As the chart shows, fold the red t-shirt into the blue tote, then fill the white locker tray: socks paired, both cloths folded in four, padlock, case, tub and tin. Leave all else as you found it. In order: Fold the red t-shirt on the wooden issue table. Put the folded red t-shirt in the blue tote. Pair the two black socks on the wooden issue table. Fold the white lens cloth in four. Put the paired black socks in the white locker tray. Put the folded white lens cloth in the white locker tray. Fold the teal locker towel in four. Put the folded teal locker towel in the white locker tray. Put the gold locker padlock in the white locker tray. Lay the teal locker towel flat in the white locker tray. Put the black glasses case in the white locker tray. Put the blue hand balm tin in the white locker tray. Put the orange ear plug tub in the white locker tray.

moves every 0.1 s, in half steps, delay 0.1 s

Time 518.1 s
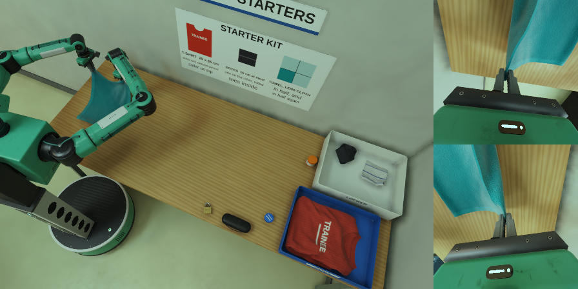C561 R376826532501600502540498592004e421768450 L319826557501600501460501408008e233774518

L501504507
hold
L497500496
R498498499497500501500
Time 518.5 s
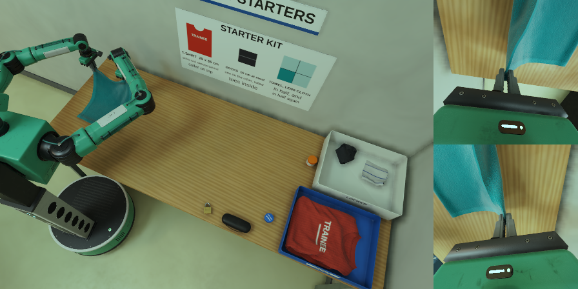C561 R377828534500600501539499592004e420768451 L320828559500600499460499408008e236774517

hold
hold
hold
hold
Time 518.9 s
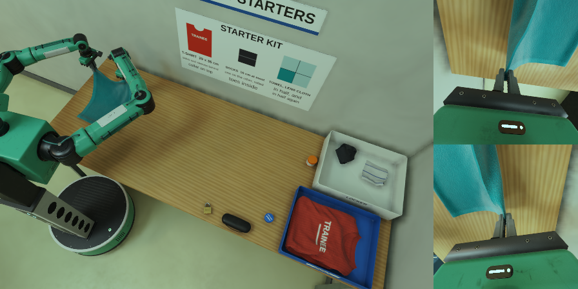C561 R377828534500600500539500592004e420768452 L320828559500600500460500408008e235775517

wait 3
R499498502 L501500503503500499500
R503502508503500499500 L502502510
R506506516505500498500 L507506519505500498500
R510510522506500496500 L510510527506498496500
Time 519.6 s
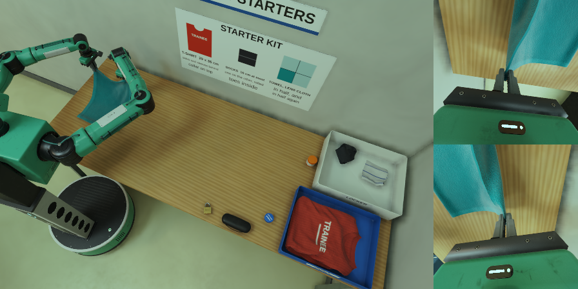C561 R378829535500600501539499592004e419769452 L320829560500600501460501408008e236775517

R511510525506500496500 L511512529508498497500
R511510525508500497500 L510510531508500497500
R511510525508500497500 L510508531509500495500
R511510523508500497500 L511510529509500495500
